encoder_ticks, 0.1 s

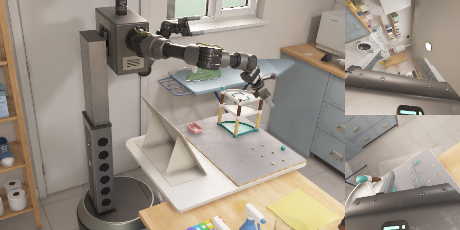R joints 107 69 -122 88 -44 -15 -57, 614 -606 1151, 58 -18 -79, -30 -95 0, 44. L joints 27 -5 -25 133 -23 -54 -93, 521 -30 1398, 76 -62 20, -46 -29 84, 110. Torso joints 923. Base. Camera -622 -1909 2010, 41 77 -48, 89 -44 4
3270,2832,660,3045,1551,1878,1402,44,2359,1987,1767,3560,1789,1432,995,110,923,0,0,2048

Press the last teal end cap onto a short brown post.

3166,2814,653,2961,1686,1890,1366,44,2359,1987,1767,3559,1789,1433,995,110,923,0,0,2048
